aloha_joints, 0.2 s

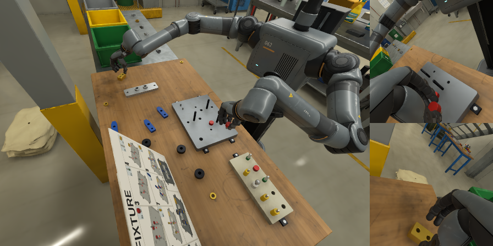R joints 51 76 -59 69 54 -63 74, 644 -615 60, 0 0 -100, 53 -85 0, 39, tips 17 19 124, 26 74 125, 6 75 124, -15 75 121. L joints 55 45 -32 102 107 -98 -56, 504 75 144, 0 0 -100, 51 86 0, 13, tips 17 -31 124, 25 -61 125, 6 -60 124, -13 -53 121. Torso joints 602. Base. Camera 928 263 626, -45 -46 -76, -77 63 7
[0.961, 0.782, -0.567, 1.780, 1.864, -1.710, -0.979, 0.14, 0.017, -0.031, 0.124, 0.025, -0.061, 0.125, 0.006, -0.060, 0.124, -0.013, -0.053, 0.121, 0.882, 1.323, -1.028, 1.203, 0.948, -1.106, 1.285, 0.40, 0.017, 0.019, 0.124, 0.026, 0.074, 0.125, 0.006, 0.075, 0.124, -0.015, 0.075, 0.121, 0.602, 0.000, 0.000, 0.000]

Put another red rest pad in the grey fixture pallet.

[1.026, 0.671, -0.637, 1.743, 1.820, -1.676, -0.939, 0.00, 0.020, -0.050, 0.118, 0.024, -0.048, 0.120, 0.006, -0.055, 0.123, -0.013, -0.053, 0.121, 0.881, 1.322, -1.028, 1.202, 0.948, -1.103, 1.285, 0.40, 0.017, 0.019, 0.124, 0.026, 0.075, 0.125, 0.006, 0.075, 0.125, -0.015, 0.075, 0.121, 0.603, 0.000, 0.000, 0.000]
